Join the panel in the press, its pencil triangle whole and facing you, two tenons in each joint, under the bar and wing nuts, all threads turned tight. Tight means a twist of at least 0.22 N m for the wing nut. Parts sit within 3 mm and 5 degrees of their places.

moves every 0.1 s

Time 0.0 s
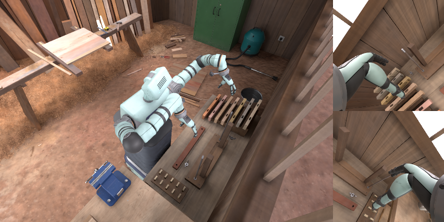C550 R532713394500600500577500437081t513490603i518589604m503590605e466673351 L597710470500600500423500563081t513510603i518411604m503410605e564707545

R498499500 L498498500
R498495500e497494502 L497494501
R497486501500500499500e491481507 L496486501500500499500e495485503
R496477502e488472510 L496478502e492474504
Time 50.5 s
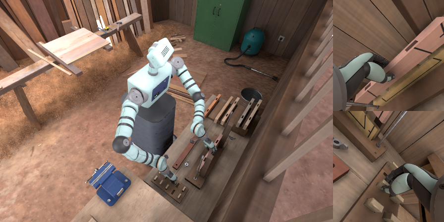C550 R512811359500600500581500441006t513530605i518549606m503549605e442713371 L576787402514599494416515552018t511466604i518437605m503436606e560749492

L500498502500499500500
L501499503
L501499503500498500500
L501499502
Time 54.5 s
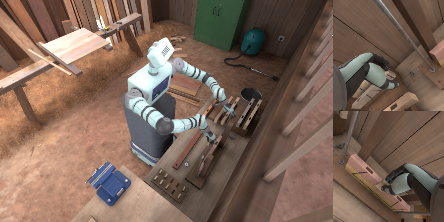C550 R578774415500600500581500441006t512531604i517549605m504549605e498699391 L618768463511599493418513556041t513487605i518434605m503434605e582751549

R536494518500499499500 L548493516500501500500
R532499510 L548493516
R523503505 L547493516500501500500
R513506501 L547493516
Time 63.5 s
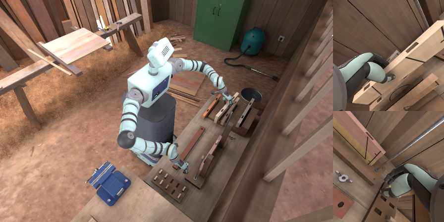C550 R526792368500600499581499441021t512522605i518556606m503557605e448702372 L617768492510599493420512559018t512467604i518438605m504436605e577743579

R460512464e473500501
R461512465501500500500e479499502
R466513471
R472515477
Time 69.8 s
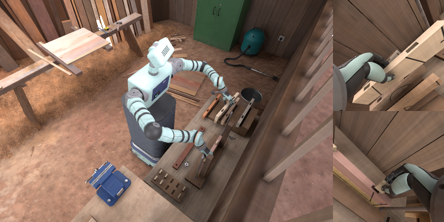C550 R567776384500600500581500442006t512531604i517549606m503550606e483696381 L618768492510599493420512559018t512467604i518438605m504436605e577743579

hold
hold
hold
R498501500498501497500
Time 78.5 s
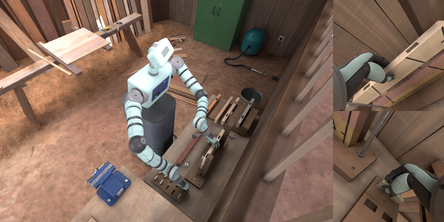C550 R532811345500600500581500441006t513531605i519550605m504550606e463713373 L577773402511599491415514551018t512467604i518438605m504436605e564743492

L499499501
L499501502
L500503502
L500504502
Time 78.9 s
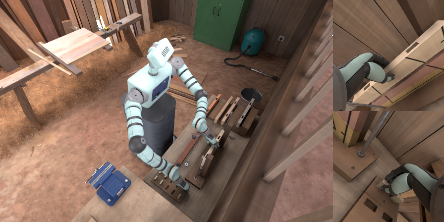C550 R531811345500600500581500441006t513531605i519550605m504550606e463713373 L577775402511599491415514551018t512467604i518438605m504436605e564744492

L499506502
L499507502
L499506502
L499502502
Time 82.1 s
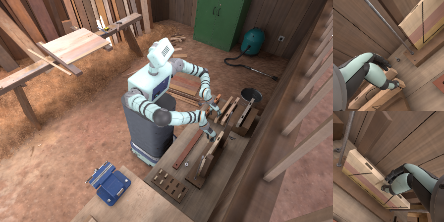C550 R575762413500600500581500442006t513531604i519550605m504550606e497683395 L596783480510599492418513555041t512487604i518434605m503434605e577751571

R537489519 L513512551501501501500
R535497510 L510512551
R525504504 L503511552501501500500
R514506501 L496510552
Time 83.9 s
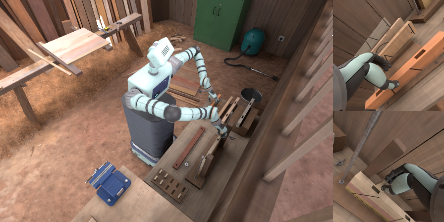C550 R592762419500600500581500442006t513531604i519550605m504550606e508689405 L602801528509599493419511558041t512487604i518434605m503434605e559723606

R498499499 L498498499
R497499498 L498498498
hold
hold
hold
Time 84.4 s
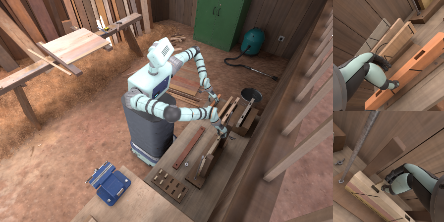C550 R591762418500600500581500442006t513531604i519550605m504550606e508689404 L602801528509599493419511558041t512487604i518434605m503434605e559723606

R498502500498500499500 L498506500
R498505500496500498500 L498513500
R498505501496501498500 L499515501
R498504501496501499500 L499514500
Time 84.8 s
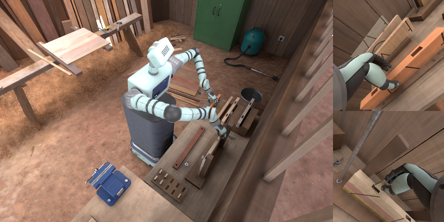C550 R591764418502600496581495441006t513531604i519550605m504550606e509690405 L602806528509599493419511558041t512487604i518434605m503434605e558729606

R498502500 L498513500
L499511500499500499500
L499506500
L499501500500500500500
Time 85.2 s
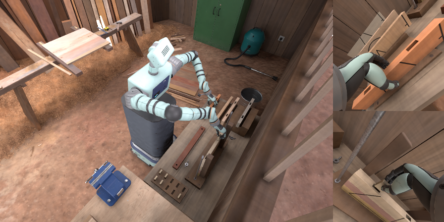C550 R591765418502600493581494441006t513531604i519550605m504550606e509690406 L602811528510599492419512558041t512487604i518434605m503434605e556734606

hold
hold
Lt501494500i500505500m500505500
Lt501485501
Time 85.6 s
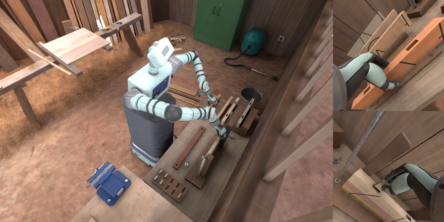C550 R591765418502600493581494441006t513531604i519550605m504550606e509690406 L602811528510599493419512558036t513485604i518436606m503436605e556734606

Lt501485501
Lt502484500
Lt501489499
Lt501491499
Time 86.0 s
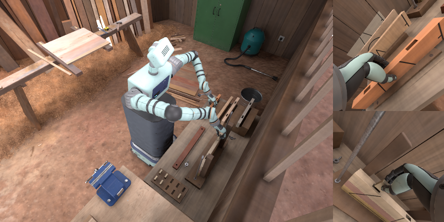C550 R591765418502600493581494441006t513531604i519550605m504550606e509690406 L602811528509599493419512558020t514470605i518438606m503438605e556734606

Lt501488497
Lt501484495i500502500m500502500
Li500504499
Lt500486495i499506499m501505499
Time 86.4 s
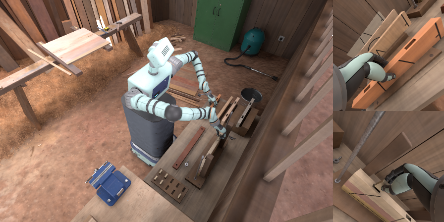C550 R591765418502600493581494441006t513531604i519550605m504550606e509690406 L602811528510599493419512558018t514466605i518436606m503436606e556734606

Lt499489496i499509498m501508498
Lt498491496i499511497m501510497
R498499500
R499500501500500499500
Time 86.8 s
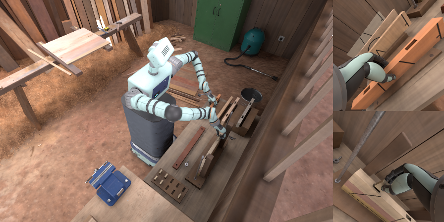C550 R591765418503600493581494441006t513531604i519550605m504550606e509690406 L602811528509599493419512558018t513469605i517439604m504439605e556734606

R499501501
R499502501
R498502500
R498503500e503502503
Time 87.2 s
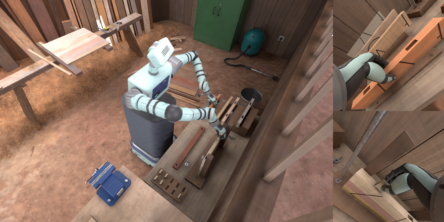C550 R591767419503600493581494441006t513531604i519550605m504550606e510691406 L602811528509599493419512558018t513470605i517440604m504440605e556734606

R498504500
R499506500
R499508500
R498508500
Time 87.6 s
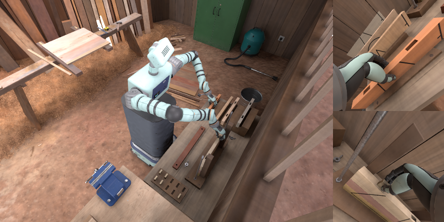C550 R591770419503600493581494441006t513531604i519550605m504550606e511692407 L602811528509599493419512558018t513470605i517440604m504440605e557734606

R498507500
hold
hold
hold
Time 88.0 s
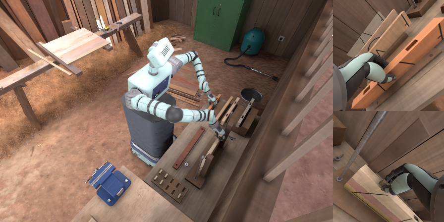C550 R591772419503600493581494441006t512531604i519550605m504550606e511694407 L602811528509599493419512558018t513470605i517440604m504440605e557734606

R499500499t499500500i499499500m500499499 L498493500
Ri499500500m500500499 L498486500
R498499500t500499500i500501500m500501500 L499477500
Ri501501500 L499469499
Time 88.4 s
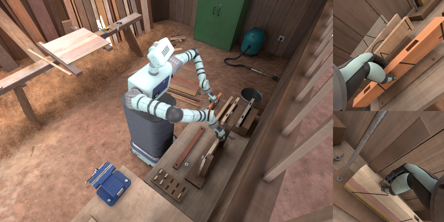C550 R591772419503600493581494441009t512529605i518550606m504551606e511694407 L602805528509599493419512558018t512470605i517440604m504440605e557730606

Rt501499500i501502500m500502501 L499460500
R498496499t500498500i500503500m500503500 L499456500e510450497
R497486498t500494500i500506500m500506500 L499459498e509449493
R494477497t500493500 L500465496
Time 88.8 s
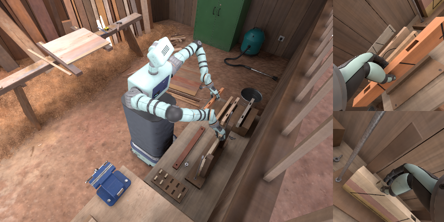C550 R591769418503600493581493441016t512526605i519555606m504555606e510692407 L602788528510599493419512558018t512470605i517440604m504440605e561709605

R486481492501500500500i499503500 L504475487
R478488485m500501499 L509480478
R469497478 L512482470
R462501473501500501500 L515482463
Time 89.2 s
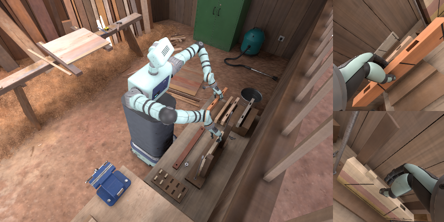C550 R580765411504600494581494441022t512522605i518556606m504556605e502687399 L607780517509599493419512558018t512470605i517440604m504440605e565710602

R457504470e469491473 L516482459
R455505468 L516481458
R455504468501500501500 L515482460
R455505469 L513483464
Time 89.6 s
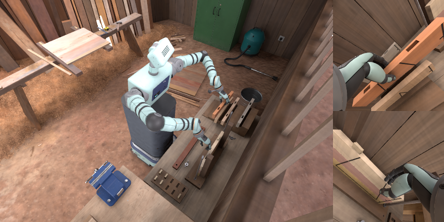C550 R562767397503600496581495441022t512522605i518556606m504557605e486684387 L615773499509599493419511558018t512470605i517440604m504440605e575725591

R456508468 L510486472
R459512467501500501500 L507489480
R463518466e465510484 L503493490
R466522466e471511488 L501496497
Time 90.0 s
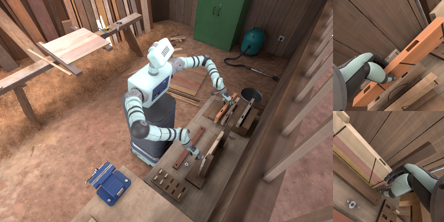C550 R544774383502600497581496441022t512522605i518556606m504557605e468687378 L617770492509599493419512558018t512470605i517440604m504440605e580730582

R467523466 L500497500
R469523465501500501500
R473523461
R478522457
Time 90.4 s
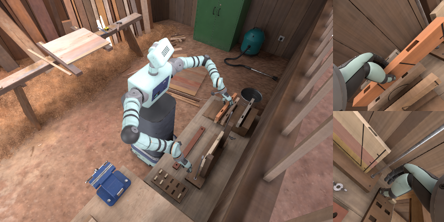C550 R532785366501600498581498442022t512522605i518556606m504557605e456693374 L618770492509599493419512558018t512470605i517440604m504440605e580730582

R483521455501500500500
R487519453e502511498
R488518453e510510499
R489518455500500500500
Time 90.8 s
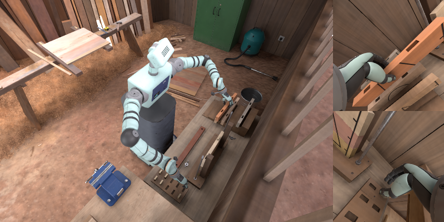C550 R526795345501600500581499442022t512522605i518556606m504557605e455698373 L618770491509599493419512558018t512470605i517440604m504440605e580730582

R491518463
R493519473
R495520483
R497521492
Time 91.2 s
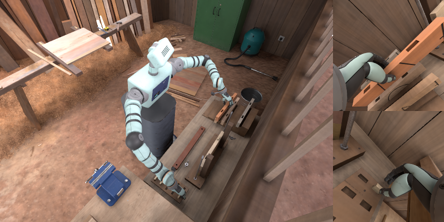C550 R523804335501600500581499442022t512522605i518556606m504557605e460705372 L618770491509599493419512558018t512470605i517440604m504440605e580730582

R498520497
R499518500500500500500
R499511501
hold
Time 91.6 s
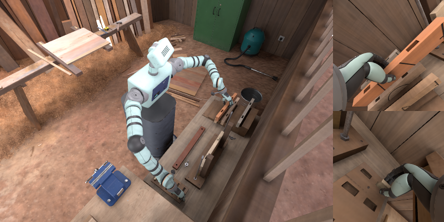C550 R523811334500600500581500442022t512522605i518556606m504557605e461712372 L618770491509599493419512558018t512470605i517440604m504440605e580730582

R500499501
hold
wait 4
R499498502 L499498501
hold
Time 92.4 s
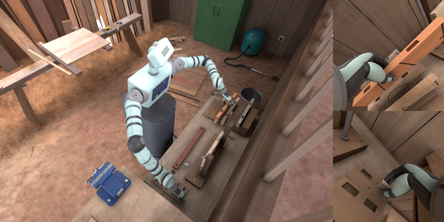C550 R524811334501600500581499442022t512522605i518556606m504557605e461713372 L618770492509599493419512558018t512470605i517440604m504440605e580730582

hold
R499499501t501507500i500495500m500494500 L499498501
Rt501509500i500492500m500492500
Ri500493500
hold
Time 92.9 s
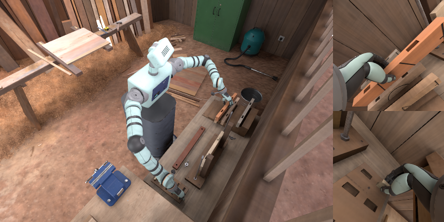C550 R524811334501600500581499442009t513529605i518550606m504550605e461713372 L618770492509599493419512558018t512470605i517440604m504440605e580730582

hold
Rt500504499i500498499m499499500
Rt500505498i500497498
Rt500506498m499498499
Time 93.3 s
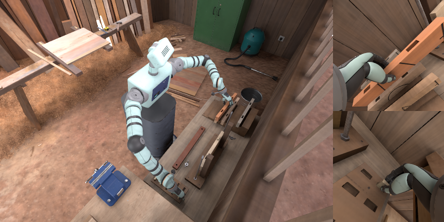C550 R524811334501600500581499442007t513530605i518549605m503550606e461713372 L618770492509599493419512558018t512470605i517440604m504440605e580730582

Rt500507497i501496498
Rm500497499
Rt500508498i500495500m501497499
hold
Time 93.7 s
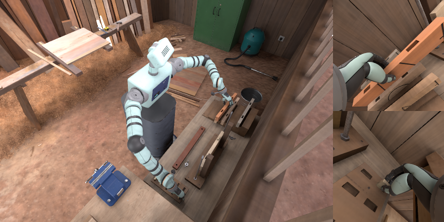C550 R524811334501600500581499442006t513530604i519549605m503549605e461713372 L618770492509599493419512558018t512470605i517440604m504440605e580730582

R499497501
R499493501
R499487501
R499477502
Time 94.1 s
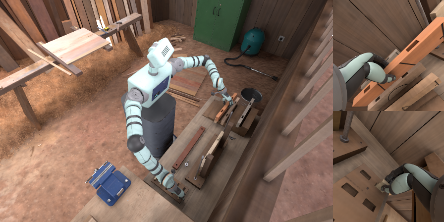C550 R524808334501600500581499442006t513530605i518549606m503549606e461710372 L618770492509599493419512558018t512470605i517440604m504440605e580730582

R499469503
R501466509
R503467517
R505471529e488482501
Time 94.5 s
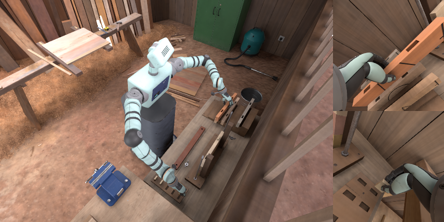C550 R525795338501600499581499442006t513530605i518549606m503549606e459698373 L618770492509599493419512558018t512470605i517440604m504440605e580730582

R508475539e481494499
R509476544e484497499
R509475545
R510475545
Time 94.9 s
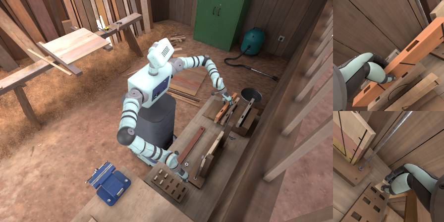C550 R529784356501600499581499442006t513530605i518549606m503549606e451694373 L618770492509599493419512558018t512470605i517440604m504440605e580730582

R512475545
R517474542
R522473538
R526472535e528483508
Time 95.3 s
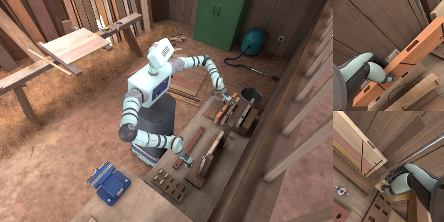C550 R536773374501600499581499442006t513530605i518549606m503549606e455689375 L618770492509599493419512558018t512470605i517440604m504440605e580730582

R528471533
R528472531
R527475527501500501500
R528482515
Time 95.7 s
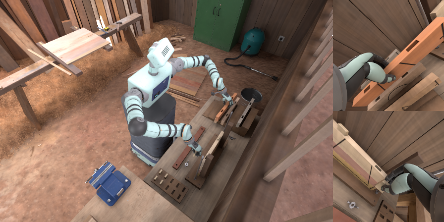C550 R549762387500600500581500442006t513531605i518549606m503549606e467682379 L618770492509599493419512558018t512470605i517440604m504440605e580730582

R530490503
R531495494
R529499489
R521504490
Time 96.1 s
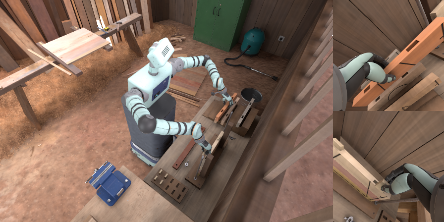C550 R563760386499600500581501442006t513531605i518549606m503549606e478683383 L618770492509599493419512558018t512470605i517440604m504440605e580730582

R511506494e514507504
R504503497
R500500498
R499500499
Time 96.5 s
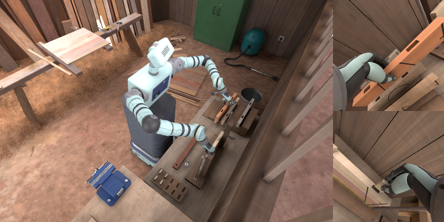C550 R567762384499600500581501442006t513531605i518549606m503549606e482684384 L618770492509599493419512558018t512470605i517440604m504440605e580730582

hold
hold
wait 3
R498498500
hold
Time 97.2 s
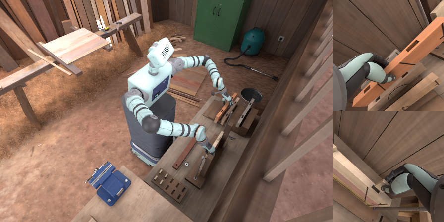C550 R567762384500600500581500442006t513531605i518549606m503549606e482685384 L618770492509599493419512558018t512470605i517440604m504440605e580730582

hold
R497503499499500497500
R496506499498500494500
R496506500498500494500
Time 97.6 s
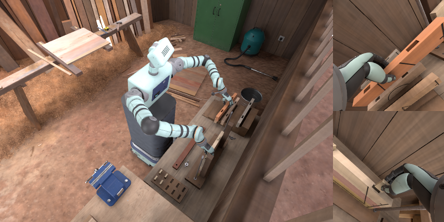C550 R566764384505600498581495442006t513531605i518549606m503549606e480686383 L618770492509599493419512558018t512470605i517440604m504440605e580730582

R497504500498500495500
R498502500
hold
hold
hold
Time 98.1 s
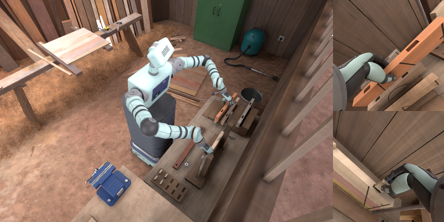C550 R566765384508600497581492442006t513531605i518549606m503549606e480688382 L618770492509599493419512558018t512470605i517440604m504440605e580730582

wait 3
R499500501500500499500
R499501501
R499501501
R499502500
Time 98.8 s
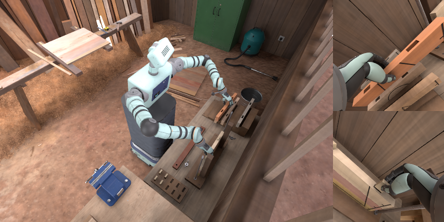C550 R567766384509600497581491442006t513531605i518549606m503549606e480688382 L618770492509599493419512558018t512470605i517440604m504440605e580730582

R499503500
R498504500
R498506500
R499508500
